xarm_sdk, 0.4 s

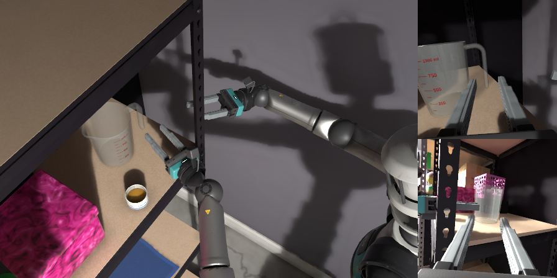R 636 -101 56, 48 85 21, 87 -50 1, 44. L 668 33 71, 95 -31 2, -31 -95 -2, 37. Camera 141 567 1044, 33 -49 -80, -83 -56 0
right.set_servo_cartesian([635.7, -101.1, 56.2, 2.3, -77.8, -122.0])
right.set_gripper_position(467)
left.set_servo_cartesian([668.1, 32.6, 71.3, -58.0, -88.3, -140.1])
left.set_gripper_position(393)

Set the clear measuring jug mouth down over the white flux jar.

right.set_servo_cartesian([635.7, -101.2, 56.0, 2.3, -77.8, -122.0])
left.set_servo_cartesian([714.7, 24.0, 75.7, -103.2, -88.3, -94.3])
left.set_gripper_position(411)
